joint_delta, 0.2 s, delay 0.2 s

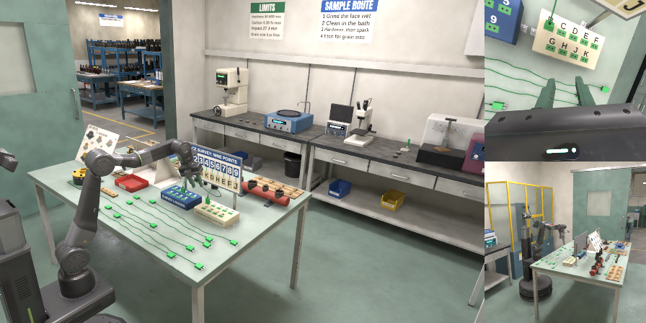R joints 10 29 52 -5 80 -35, 640 -184 231, 31 -14 -94, 39 -88 26, 34. Torso joints 250. Base. Camera -378 -1280 948, 73 58 -36, 63 -77 4

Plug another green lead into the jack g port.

R535519499372557278500
